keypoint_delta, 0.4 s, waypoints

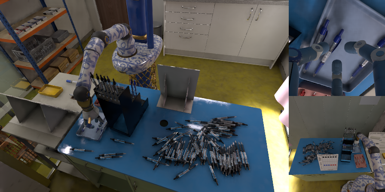R -341 806 542, -1 100 -1, -94 0 35, 29, tips 0 -22 147, 20 11 146, -19 11 146. Base. Camera 858, -5 73 68, 100 7 0

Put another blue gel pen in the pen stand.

R499536508495500502503500499t500501500i500500500m499500500 B500500500
